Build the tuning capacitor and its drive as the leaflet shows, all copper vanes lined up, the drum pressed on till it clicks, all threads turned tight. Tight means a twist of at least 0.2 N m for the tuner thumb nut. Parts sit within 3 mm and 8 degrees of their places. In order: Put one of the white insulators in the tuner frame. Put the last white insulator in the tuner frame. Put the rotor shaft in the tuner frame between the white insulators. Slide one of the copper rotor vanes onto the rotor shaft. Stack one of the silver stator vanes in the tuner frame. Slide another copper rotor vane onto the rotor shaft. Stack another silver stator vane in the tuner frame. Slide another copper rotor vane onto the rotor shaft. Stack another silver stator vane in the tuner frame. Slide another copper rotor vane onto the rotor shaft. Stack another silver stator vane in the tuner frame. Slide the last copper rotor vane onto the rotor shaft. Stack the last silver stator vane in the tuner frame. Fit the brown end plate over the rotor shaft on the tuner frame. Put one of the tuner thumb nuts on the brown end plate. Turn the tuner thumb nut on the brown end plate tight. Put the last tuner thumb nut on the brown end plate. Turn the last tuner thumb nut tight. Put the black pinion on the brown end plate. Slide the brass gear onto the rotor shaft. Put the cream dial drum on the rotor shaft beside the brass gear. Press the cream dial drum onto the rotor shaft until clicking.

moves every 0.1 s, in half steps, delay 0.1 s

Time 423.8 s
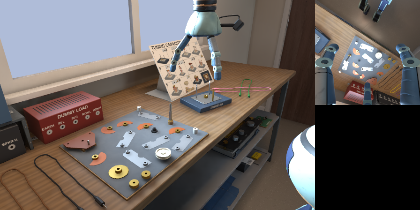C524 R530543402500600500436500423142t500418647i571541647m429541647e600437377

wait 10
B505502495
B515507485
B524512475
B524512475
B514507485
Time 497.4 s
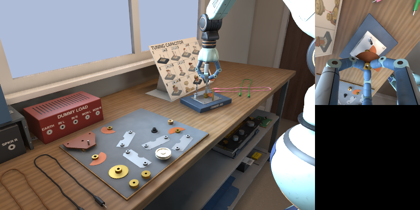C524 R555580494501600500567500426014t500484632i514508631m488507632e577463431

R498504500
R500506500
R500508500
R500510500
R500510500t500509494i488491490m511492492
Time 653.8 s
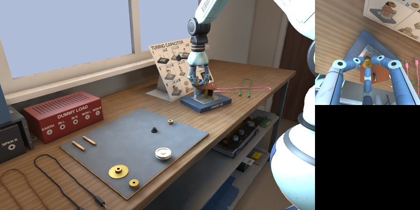C524 R543584493500600500577500563019t500482646i516509646m485509646e571467432

R500498500500516500500
R500500500500524500500
R500500500500530500500
R500498500500534500500i476488484m523482484
R500498502500536500500
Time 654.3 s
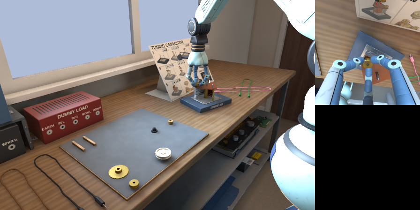C524 R543584493500600500589500546019t500483646i517507646m486511646e571467432

R500500502500538500500
R500500500502538500500i475490484m521481484
R500498500502536500500t500522488i472488482m525480481
R500498500500536500500t500525485i469487478m527478477
R500500502500536500500t500527483i466485475m530476474
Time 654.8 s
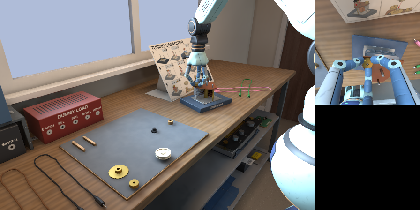C524 R543584493500600500599500513019t500483646i516507645m486511646e571467432

R502498502500534500500
R502498500500534500500
R500498500500532500500
R500498500500528500500
R502498500500528500500
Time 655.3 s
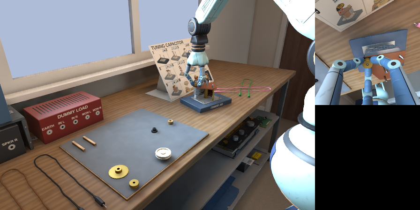C524 R543584493500600499598500482019t500483646i516507645m486510646e571467432

R502498500502526500500
R502498500502520500500i466486475m529475474
R502498500500512500500
R500498500500510500500
R500498500500510498500
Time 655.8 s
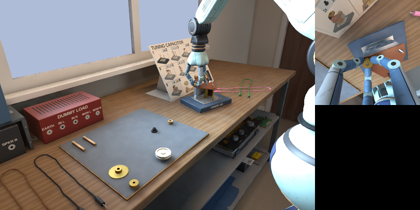C524 R543584493500600500594500465019t500483646i516507645m486510646e571467432

R502498500500510498500
R502498500500510500500
R502498500500510500500
R502498500500510500500
R502498500500508500500i466487475m529474474
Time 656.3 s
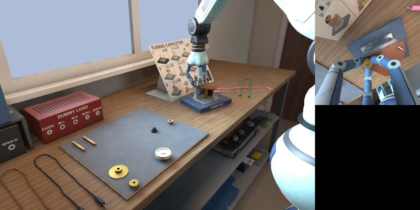C524 R543584493500600500590500456019t500483646i515507645m486510646e571467432

R502498500500510500500
R502498500500510500500
R502498500500510500500
hold
hold
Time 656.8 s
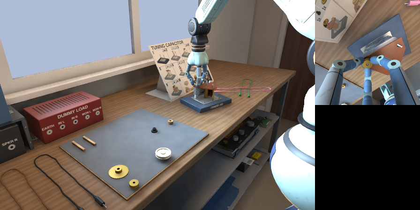C524 R543584493500600500586500449019t500483646i515507645m485510646e571467432

Rt500521488i474488483m525482482
R500496500t500508497i490496496m508492496
R500490500t500499500i501500500m499500500
R500486498500496500500t500497500i502502500m497501500
R500488498502474500500t500496499i503502499m497502499
